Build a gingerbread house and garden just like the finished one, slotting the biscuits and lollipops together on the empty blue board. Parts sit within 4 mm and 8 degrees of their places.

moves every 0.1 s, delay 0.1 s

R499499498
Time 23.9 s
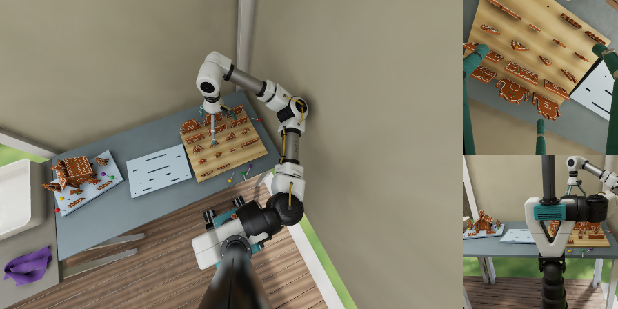C569 R486683360500600500408500460175t500404700i583548700m417548700e565648354

R499497498t500506500i495497500m505497500
R499495498t500512500i490494500m510494500e503494499
R500494499t500511500i490494500m510494500e503494499
Rt500511500i491495500m509495500e503495499
Rt500511500i490495500m510495500
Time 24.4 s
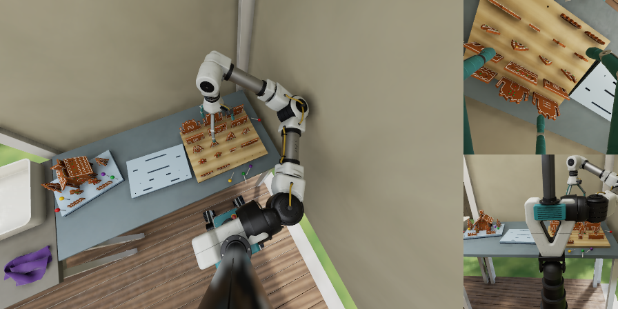C569 R486682360500600500408500460153t500417700i572541700m428541700e566646353

Rt500511500i491495500m509495500
Rt500511500i491495500m509495500
Rt500511500i491494500m509494500
Rt500511500i491494500m509494500
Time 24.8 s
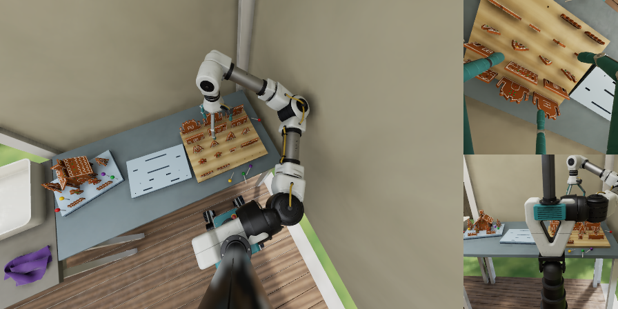C569 R486682360500600500408500460125t500432700i560535700m440535700e566646353

Rt500511500i490494500m510494500
R499498497t500511500i490495500m510495500
Rt500511500i490495500m510495500
Rt500512500i490494500m510494500
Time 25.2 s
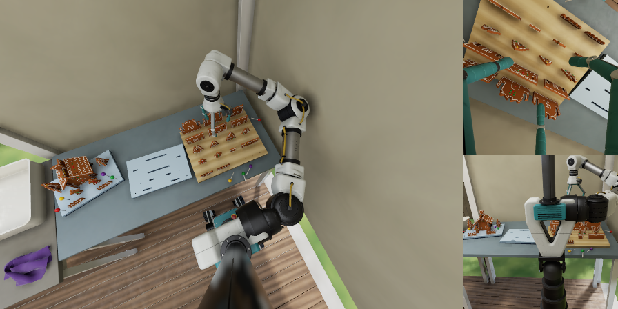C569 R486682360500600500408500460098t500446700i549528700m451528700e566646353

R499498498t500512500i490494500m510494500
Rt500512500i490494500m510494500
Rt500512500i489494500m511494500
Rt500513500i489494500m511494500
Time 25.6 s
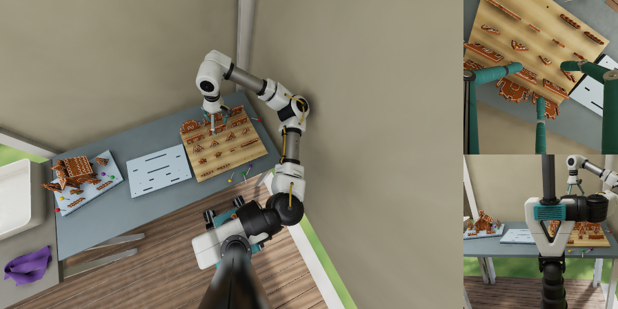C569 R486682360500600500408500460068t500462700i536521700m464521700e566646353

Rt500513500i489494500m511494500
Rt500511500i489493500m511493500
Ri495497500m505497500
R499500498i495497500m505497500
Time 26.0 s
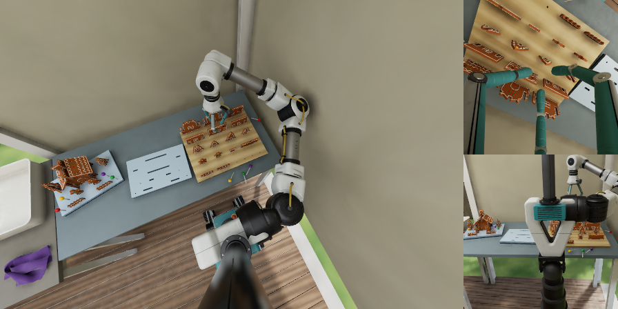C569 R485682360500600500408500460034t500479700i521512700m479512700e565646353

Rt500507498i492496498m508496498e505497498
Rt500501500i498499500m502499500
Ri500500501m500500501e506493497
Rt500497501i502501501m498501501e506494497
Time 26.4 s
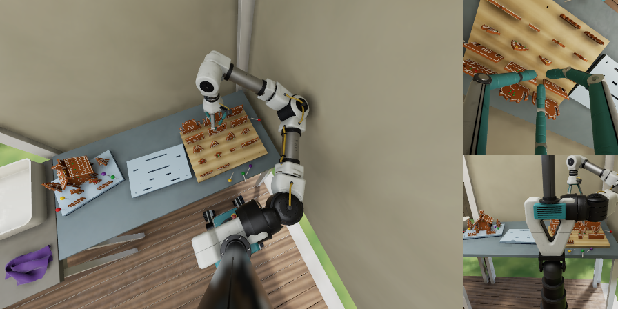C569 R485684361500600500408500460021t500484699i515509699m485509699e566647354

Re506492497
Re506492496
Re507490496
Re507488495
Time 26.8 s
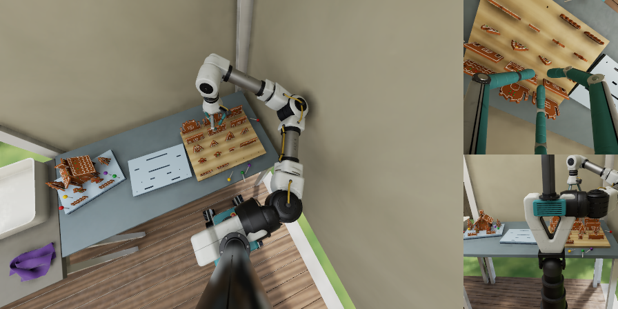C569 R484688363500600500408500460024t500482700i516509700m484509700e566648356

Re507487496
Re507489496
Re507488496
Re507487496
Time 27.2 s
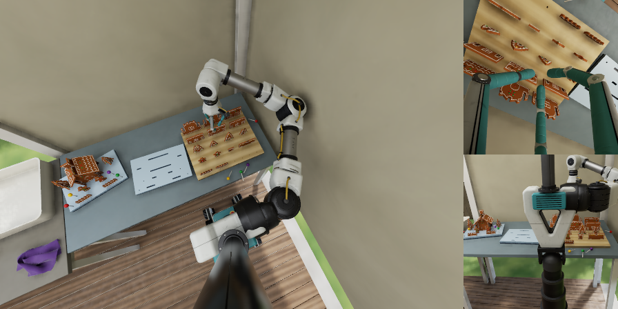C569 R482697367500600500408500460024t500482700i516509700m484509700e566652358

Re507486496
Re507486496
Re507485496
Re507484496
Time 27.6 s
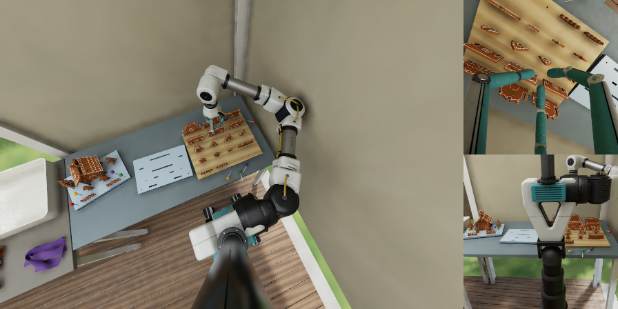C569 R481707369500600500408500460024t500482700i516509700m484509700e566656359

Re507484496
Re506484497
Re505486497
Re504486497
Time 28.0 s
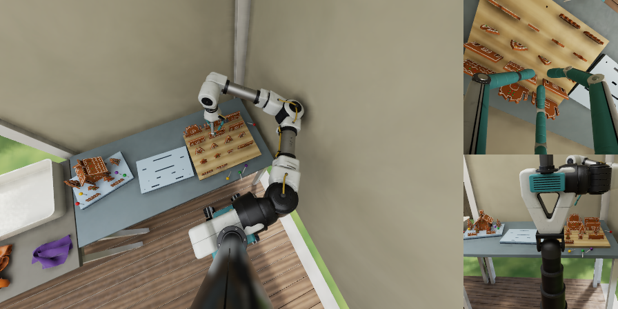C569 R482715371500600500408500460024t500482700i516509700m484509700e568661360

Re503485497
Re502485498
Re502488498
Re501490499
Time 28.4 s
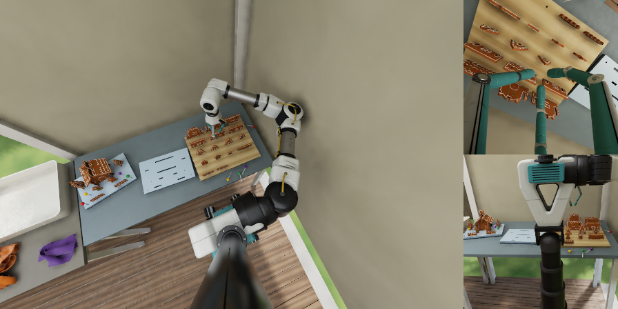C569 R482724371500600500408500460024t500482700i516509700m484509700e570665360

R503498500e500492499
Re500493499
hold
Re499495499
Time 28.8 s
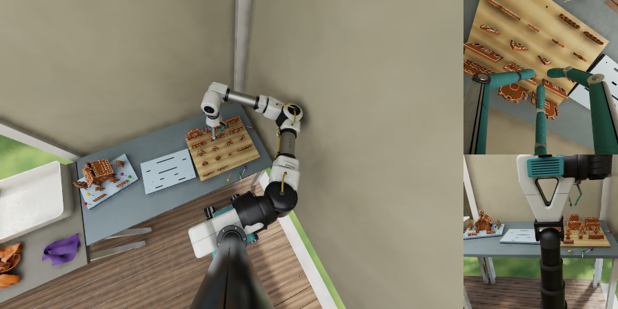C569 R482729372500600500408500460024t500482700i516509700m484509700e571667360

R503498500
hold
hold
hold
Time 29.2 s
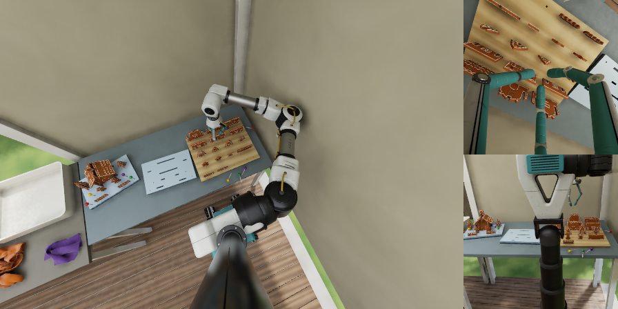C569 R482732372500600500408500460024t500482700i516509700m484509700e571668359

B500501500
B500508504
B500521512
B499537520
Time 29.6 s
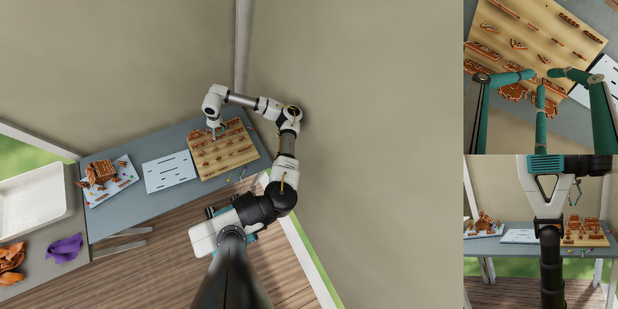C569 R481732372499600500408499460024t500482700i516509700m484509700e569668359

B498550527
B498559532
B499562534
B499560533
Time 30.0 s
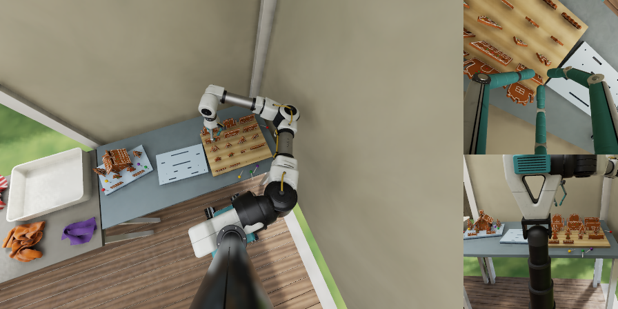C569 R476732369500600500408500460024t500482700i516509700m484509700e565668358

B498552530
B498541525
B499528517
B500514509
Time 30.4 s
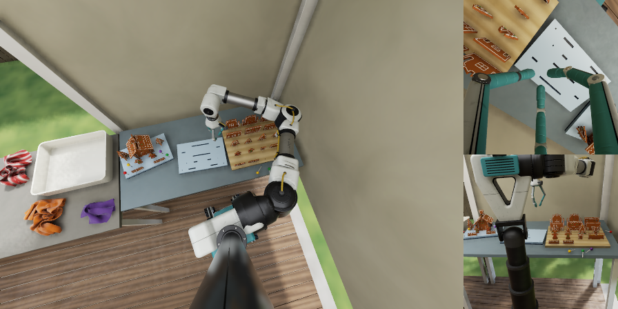C568 R483731372501600500408501460024t500482700i516509700m484509700e574668361

hold
R507500502
hold
hold
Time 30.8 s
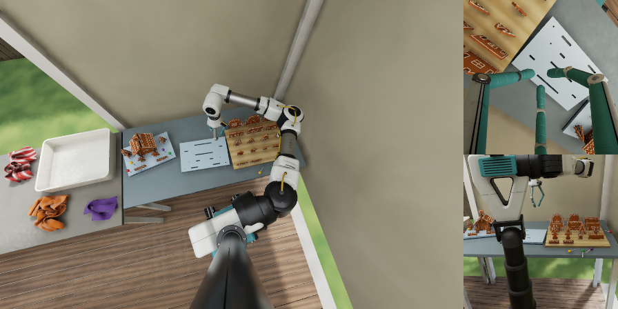C569 R483732372500600500408500460024t500482700i516509700m484509700e571668359

hold
hold
hold
hold
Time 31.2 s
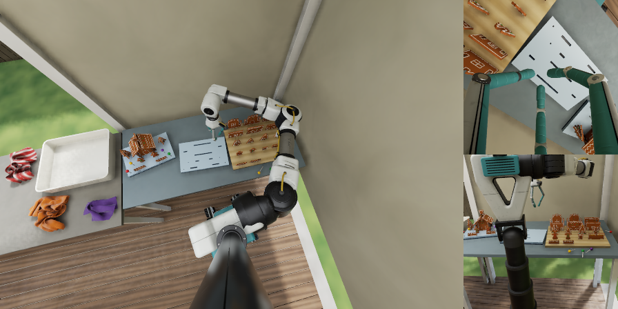C569 R480732371500600500408500460024t500482700i516509700m484509700e567668359

hold
hold
R502493499500499500500t500497500i502501500m498501500 B500500500
R505488498500497500500t500491500i507504500m493504500
